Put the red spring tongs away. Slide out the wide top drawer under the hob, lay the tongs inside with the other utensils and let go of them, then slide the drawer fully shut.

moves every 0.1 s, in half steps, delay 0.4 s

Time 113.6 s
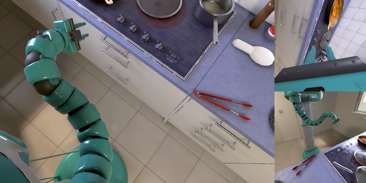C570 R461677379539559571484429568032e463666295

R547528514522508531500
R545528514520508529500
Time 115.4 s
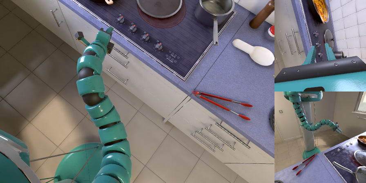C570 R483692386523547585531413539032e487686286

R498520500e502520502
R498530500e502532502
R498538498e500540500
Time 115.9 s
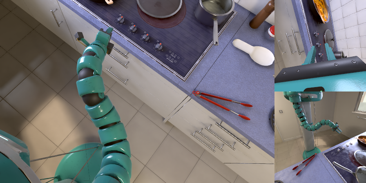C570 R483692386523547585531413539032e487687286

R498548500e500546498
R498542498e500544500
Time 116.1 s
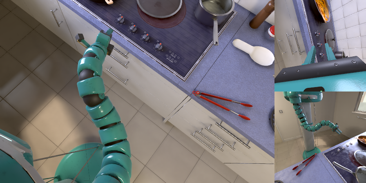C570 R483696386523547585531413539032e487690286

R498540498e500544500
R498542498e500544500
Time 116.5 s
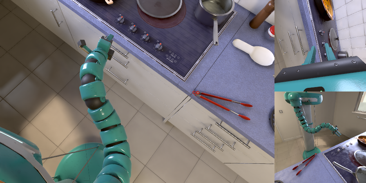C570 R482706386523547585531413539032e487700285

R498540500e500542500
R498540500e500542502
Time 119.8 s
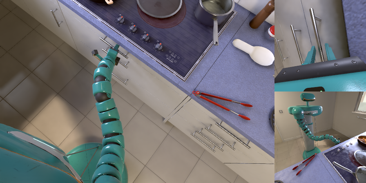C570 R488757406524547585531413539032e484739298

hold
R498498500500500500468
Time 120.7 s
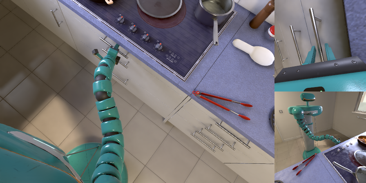C570 R488758407523547585531413539020e484739299

R492498487
R486498482
R483498476
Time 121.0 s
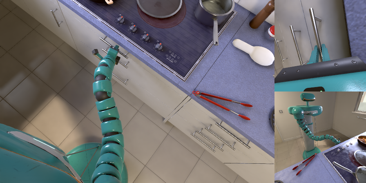C570 R487758407523547585531413539012e484739299

R473498462
R464498451
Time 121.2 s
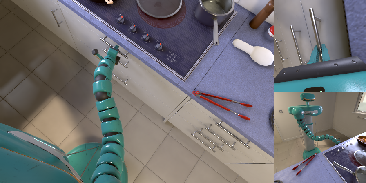C570 R487758407523547585531413539012e484739299

R455500442
R453500443
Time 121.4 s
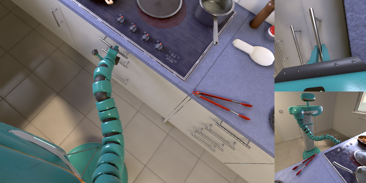C570 R487758406524547585531413539012e484739298

R451500441
R446500434
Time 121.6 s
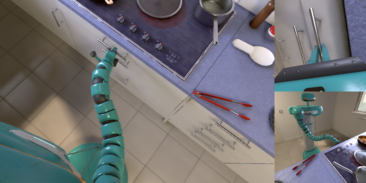C570 R484757402524547585531413539012e483741296

R443500430
R441500430
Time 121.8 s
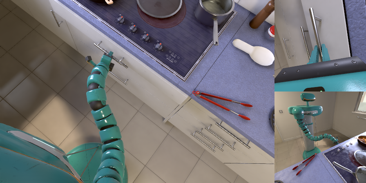C570 R479757395524547585531414540012e482743291

R441502430
R441502430
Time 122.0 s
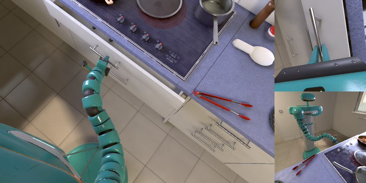C570 R473757388524547585531414540012e480745287

R441502428
R441502428
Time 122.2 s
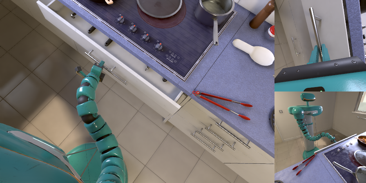C570 R467757380524547585531414540012e477747281

R441502428
R439502427
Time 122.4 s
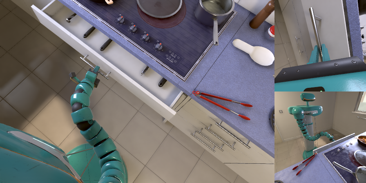C570 R461757372524547585531413539012e474749276

R439502425
R439502425
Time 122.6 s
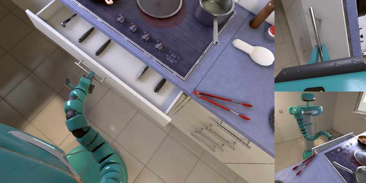C570 R455757364524547585531413539012e471750271

R441502428
R445502432e464508455
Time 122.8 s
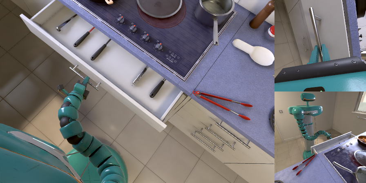C570 R449757356524547585531413539012e467751266

R451502441e455510446
R458502450e453510441
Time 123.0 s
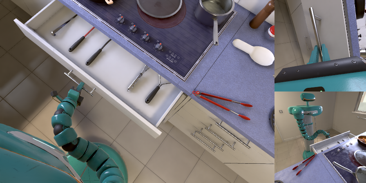C570 R443757348524547585531413539012e464752262

R465502459500498502500e459508446
R472502468e466504455
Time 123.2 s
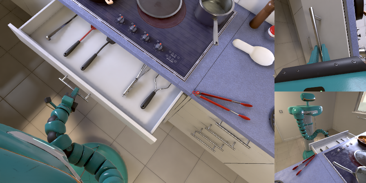C570 R437757341524547585531413539012e461752257

R482502481e482502471
Re494502487
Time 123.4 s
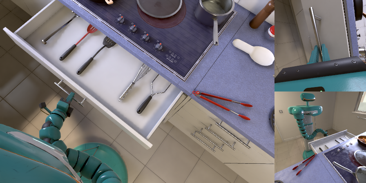C570 R432757335524547585531413539012e456753252

R496502497
hold
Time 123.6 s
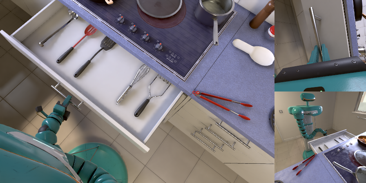C570 R429757331524547585531413539012e451754247

hold
R496502497500498500540
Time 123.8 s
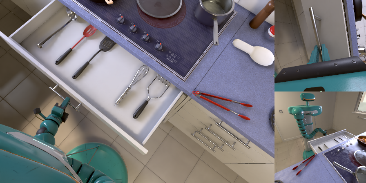C570 R428757330524547585531413539012e449754244

R495502495500498500540
R495502495500498500540
R491500491500498502540
R484492482500500502540e483496480
R477482473500500500540e464490465
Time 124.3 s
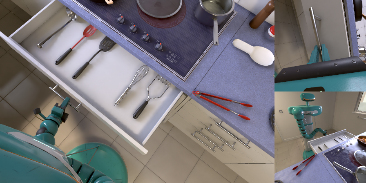C570 R428757330524547585531413539012e448754243

R475454474496498501538e444470462
R484424486490498503500e427444472
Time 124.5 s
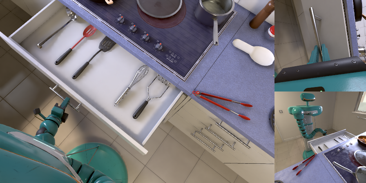C570 R428757329524547585531413539020e448754243

R499402504487498504500e417420489
R512394518487500504500e415402505
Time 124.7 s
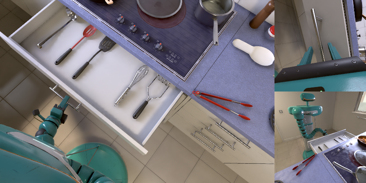C570 R427757328523547585531414540052e447754241

R531396524489508509500e423396520
R545404524492518513500e439402532
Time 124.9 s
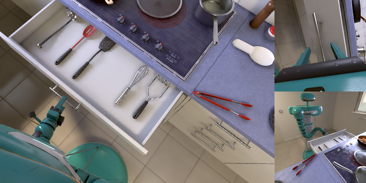C570 R424753325522548585531414541079e442751237

R558426520498526516500e463428533
R565450515504532517500e478448525
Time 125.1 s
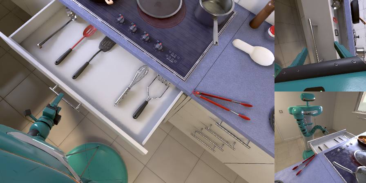C570 R423742325521553582532417545090e433743236

R567468511508536517500e489466521
R567474509508536517500e492468515
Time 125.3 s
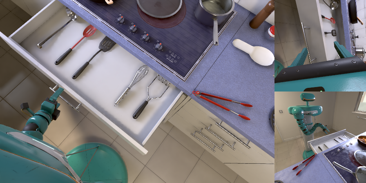C570 R426731327521557579536420548090e425732237

R567478509510536517500e495470520
R565478509510536517500e500480528
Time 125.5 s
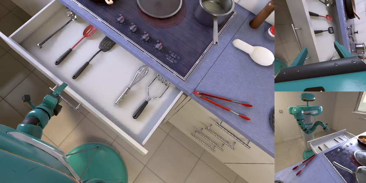C570 R432723329524559577544423546090e420723241

R566480507510536517500e505486535
R566480507510536515500e500476530
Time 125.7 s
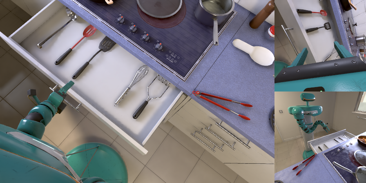C570 R439720330530559575555425538090e419719243

R566480507510536515500e503476535
R566480505510536515500e505476537
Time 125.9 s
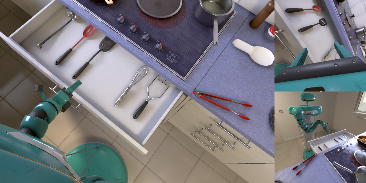C570 R446717331536559572564428528090e418716245

R568480505510536515500
R568482505510536513500
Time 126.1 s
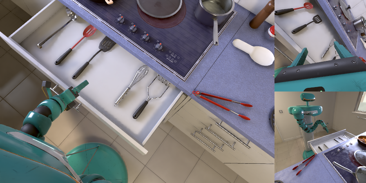C570 R453715332541560569571432517090e419715249

R568484503510536513500
R568484501510536513500
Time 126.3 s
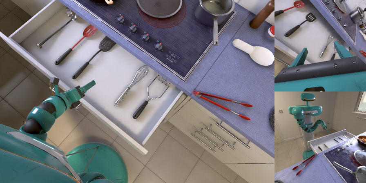C570 R460713333547560565576436504090e419712252

R568484503512536514500
R570484503513536512500e508456527
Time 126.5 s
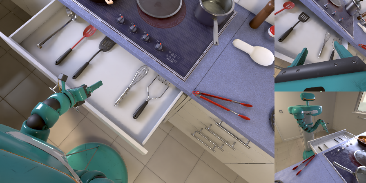C570 R467711334551560561580440492090e421710256

R570486501513536512500e507452523
R574480502513538512500
